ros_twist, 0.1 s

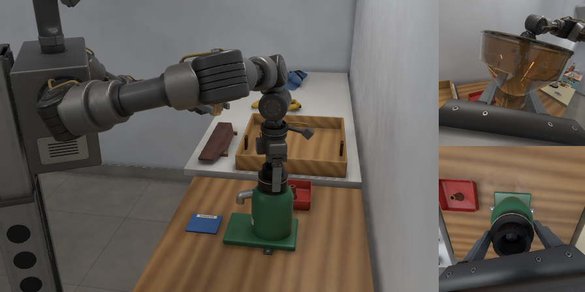R 558 -303 959, 0 0 -100, -21 -98 0, 88. L 505 23 1050, 34 -94 0, -94 -34 0, 50. Base. Camera 134 -1313 1553, 24 88 -42, 96 -28 -2

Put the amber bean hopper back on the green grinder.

right_twist: {linear: {x: -0.004, y: -0.007, z: -0.003}, angular: {x: -0.04, y: -0.02, z: 0.16}}
right_gripper: {position: 0.102}
left_twist: {linear: {x: 0.000, y: 0.000, z: 0.000}, angular: {x: 0.00, y: 0.00, z: 0.00}}
left_gripper: {position: 0.040}
cmd_vel: {linear: {x: 0.000, y: 0.000}, angular: {z: 0.00}}
